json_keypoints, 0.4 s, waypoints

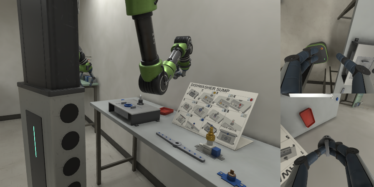R 649 -105 336, 64 58 -50, 2 64 77, 4, tips 0 -11 145, 12 10 146, -12 10 146. L 323 420 222, 0 0 -100, 96 -28 0, 46, tips 0 32 145, 12 -31 147, -12 -31 146. Base. Camera -403 -624 413, 77 60 -19, 62 -78 4
{"right": {"points": [572.0, -175.2, 395.0, 649.2, -113.0, 326.3, 649.6, -97.7, 344.8], "thumb": [0.0, -10.9, 144.7], "index": [11.5, 10.3, 146.3], "middle": [-11.5, 10.2, 146.4]}, "left": {"points": [322.8, 419.9, 341.6, 354.3, 410.9, 221.6, 291.1, 429.4, 221.6], "thumb": [0.0, 32.1, 145.5], "index": [11.5, -30.9, 146.6], "middle": [-11.5, -30.8, 146.5]}, "base": [0.0, 0.0, 0.000]}

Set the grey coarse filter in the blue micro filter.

{"right": {"points": [583.4, -42.1, 402.6, 622.2, 23.6, 309.5, 611.7, 38.5, 317.8], "thumb": [0.0, 7.4, 135.1], "index": [11.5, -6.9, 138.7], "middle": [-11.5, -5.5, 139.0]}, "left": {"points": [322.7, 419.9, 341.5, 354.1, 411.0, 221.5, 291.3, 429.3, 221.6], "thumb": [0.0, 31.6, 145.7], "index": [11.5, -31.0, 146.5], "middle": [-11.5, -30.9, 146.4]}, "base": [0.3, 0.1, 0.000]}
